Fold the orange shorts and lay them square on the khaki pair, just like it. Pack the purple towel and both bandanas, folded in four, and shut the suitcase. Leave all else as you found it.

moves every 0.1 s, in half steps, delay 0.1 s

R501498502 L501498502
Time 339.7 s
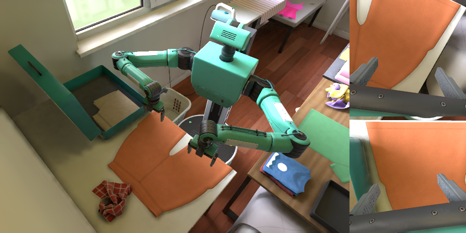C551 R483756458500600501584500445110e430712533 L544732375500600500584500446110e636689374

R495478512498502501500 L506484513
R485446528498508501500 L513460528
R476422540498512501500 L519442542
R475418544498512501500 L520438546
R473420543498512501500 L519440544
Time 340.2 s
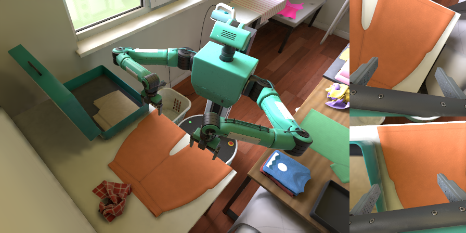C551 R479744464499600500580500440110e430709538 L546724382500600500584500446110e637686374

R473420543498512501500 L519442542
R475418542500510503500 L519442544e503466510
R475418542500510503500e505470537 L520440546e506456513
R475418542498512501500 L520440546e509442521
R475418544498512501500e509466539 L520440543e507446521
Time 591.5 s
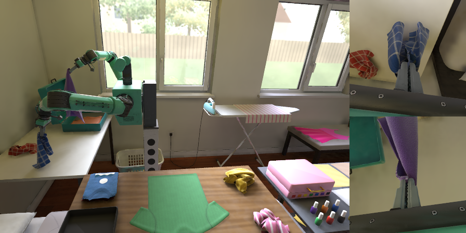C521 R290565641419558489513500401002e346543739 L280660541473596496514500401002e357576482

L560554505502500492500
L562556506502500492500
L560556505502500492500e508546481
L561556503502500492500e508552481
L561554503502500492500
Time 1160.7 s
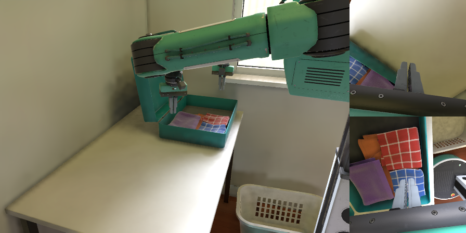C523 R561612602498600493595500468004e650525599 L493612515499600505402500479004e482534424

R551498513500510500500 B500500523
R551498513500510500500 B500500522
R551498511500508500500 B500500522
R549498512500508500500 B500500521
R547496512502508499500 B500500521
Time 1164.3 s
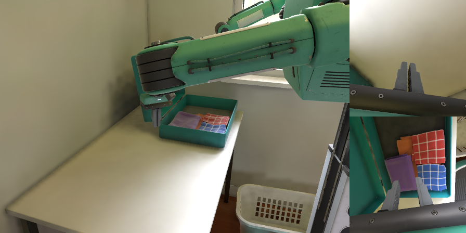C523 R546585607480597512592523468030e642492596 L478612483498600504410500456004e490534391

R462416514517502516507e508506498
R460416515517502516500
R459418515515504517500
R451428517512504515500
R441438520512504513504
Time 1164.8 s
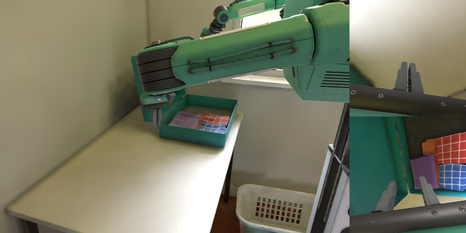C523 R535563612466591526586541470044e645492595 L478611483498600504410500456004e490534391

R433442522511504511500
R433442520509504512503
R435440520509502512500
R435438522512502513500
R435438520512504513500
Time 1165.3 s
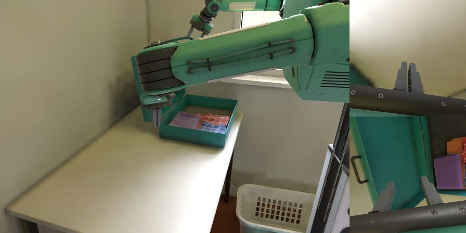C523 R518548618458584535580552472051e635500600 L478612483498600504410500456004e490534391

R435440520511504511504
R435440520511504511500
R439444519509504512500
R463462510506502509500
R488484501
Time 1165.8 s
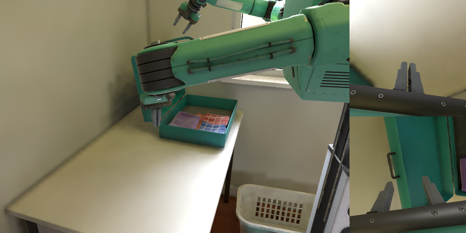C523 R503535623451576543574562474055e619512603 L478612483498600504410500456004e490534391

R503494497
hold
hold
hold
hold
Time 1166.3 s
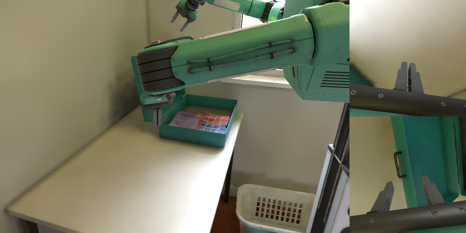C523 R499531624450574544572564475055e618513603 L478611483497600504410500456004e490534391

R501498496
hold
R503498495
hold
hold
R473510514499500496497
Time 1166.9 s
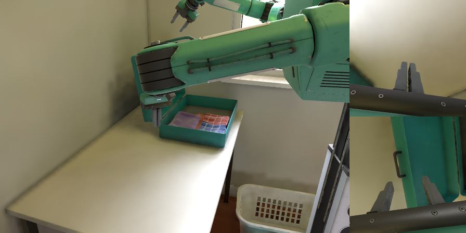C523 R499532624450574544572564475055e617513603 L478612483498600504410500456004e490534391

R442524530497500490500
R425534537497500488497e391548496
R425534537497500488500
R431530537497500488497
R439526533497500488500
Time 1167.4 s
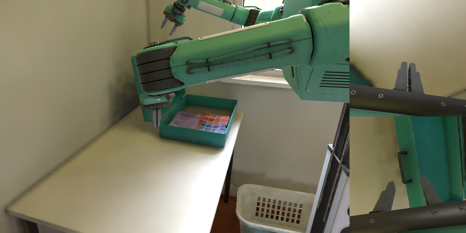C523 R483540633456580542578557473046e599522602 L478612483498600504410500456004e490534391

R462514519498502494497
R486502504501502498500
R502496499
hold
R502500499501500502497
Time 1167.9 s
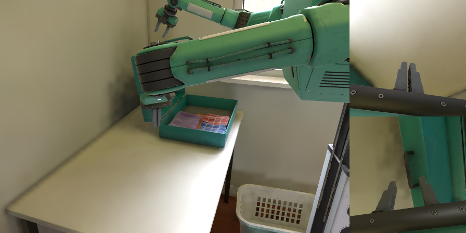C523 R476543637461582542580553472043e586525600 L478611483498600504410500456004e490534391

R493512506504502501500
R487526514508504498497
R484532519510506497500
R486532518510506497497
R490526515
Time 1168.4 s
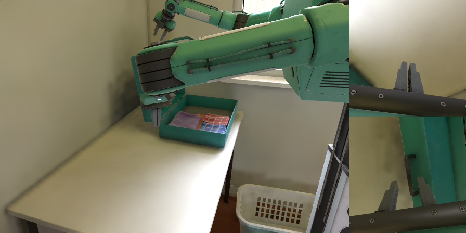C523 R473549640463580547580553472034e584527599 L478612483498600504410500456004e490534391

R492520510502500499497
R494514508
R494514508
R494514508
R494514508
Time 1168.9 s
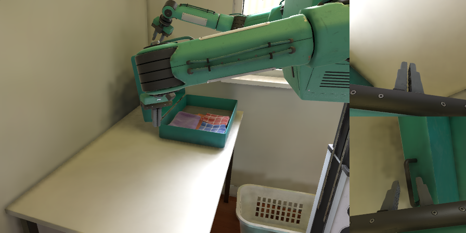C523 R471554644464580548580553473031e581529598 L478611483498600504410500456004e490534391

R497508503
hold
hold
hold
hold
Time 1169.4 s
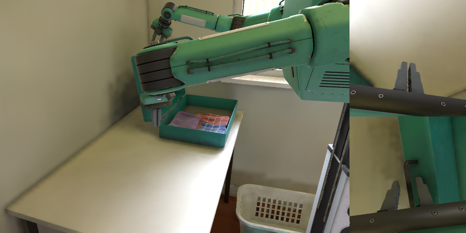C523 R470556645463580548580553473031e580530597 L478612483498600504410500456004e490534391

hold
R503496497
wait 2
R503496497500500500497
hold
R503496497500500500497
hold
R501496496501500502497
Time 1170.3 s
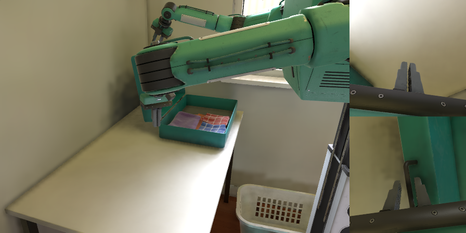C523 R470556645464580548580553473026e580530597 L478612483498600504410500456004e490534391

hold
R503496497500500500497
R503496497
R503496497500500500497
hold
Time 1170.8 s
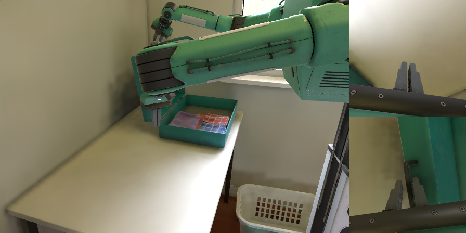C523 R470556645463580548580553473020e580530597 L478612483498600504410500456004e490534391

R501496498500500500497
hold
R501496498500500500497
hold
R499496498502500501497
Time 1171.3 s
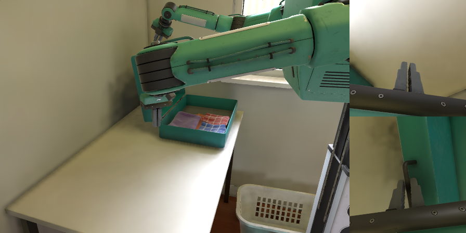C523 R471556645464580548580553472012e580530597 L478611483498600504410500456004e490534391

hold
hold
hold
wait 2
R507492494
R515488488502498501500
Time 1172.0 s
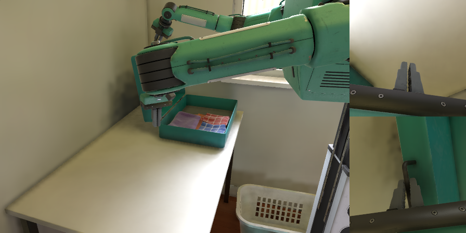C523 R471556645464580548580553472010e580530597 L478611483498600504410500456004e490534391

R527486484503498503500
R535484482
R537484482
R535486482502500501500
R538486481503500503500
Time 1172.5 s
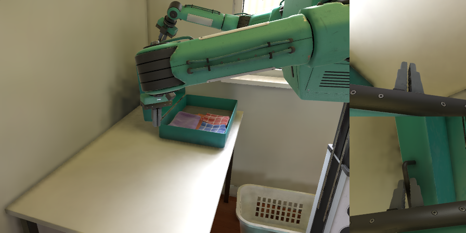C523 R477555642462579549579555473010e588528600 L478611483498600504410500456004e490534390

R544488480503498503500
R550488478503498503500
R550490478
R550492478502500501500
R548494479503500503500
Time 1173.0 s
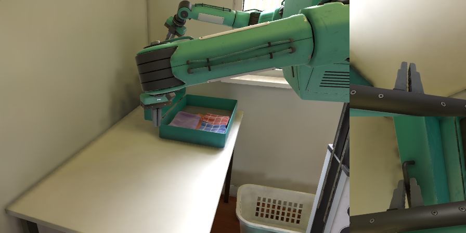C523 R489553638460577550577558473010e602524602 L478611483498600504410500456004e490534390

R548496479
R550498478502498501500
R550500478502498501500
R548502479502498501500
R546502479502500501500
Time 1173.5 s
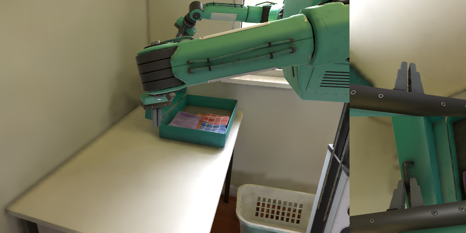C523 R501552634457574551575561474010e617515603 L478611483498600504410500456004e490534391

R549504481502500501500
R549506481502500501500
R547506481502500501500
R529504486
R511502493500498500500
